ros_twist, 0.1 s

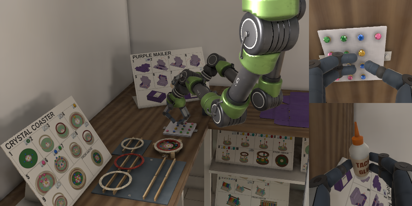R 579 -382 932, 90 38 -21, 18 12 98, 26, tips 0 -22 145, 12 21 146, -12 22 146. L 511 -200 817, 0 0 -100, 100 -6 0, 11, tips 0 15 129, 12 -14 131, -12 -14 131. Base. Camera -30 1235 1546, 38 -84 -38, -92 -39 -5

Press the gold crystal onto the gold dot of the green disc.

right_twist: {linear: {x: 0.000, y: 0.000, z: 0.000}, angular: {x: 0.00, y: 0.00, z: 0.00}}
right_gripper: {position: 0.011}
right_thumb: {thumb_x: 0.000, thumb_y: 0.000, thumb_z: 0.000}
right_index: {index_x: 0.000, index_y: 0.000, index_z: 0.000}
right_middle: {middle_x: 0.000, middle_y: 0.000, middle_z: 0.000}
left_twist: {linear: {x: 0.004, y: 0.001, z: -0.046}, angular: {x: 0.00, y: 0.00, z: 0.00}}
left_gripper: {position: 0.011}
left_thumb: {thumb_x: 0.000, thumb_y: 0.000, thumb_z: 0.000}
left_index: {index_x: 0.000, index_y: 0.000, index_z: 0.000}
left_middle: {middle_x: 0.000, middle_y: 0.000, middle_z: 0.000}
cmd_vel: {linear: {x: 0.000, y: 0.000}, angular: {z: 0.00}}
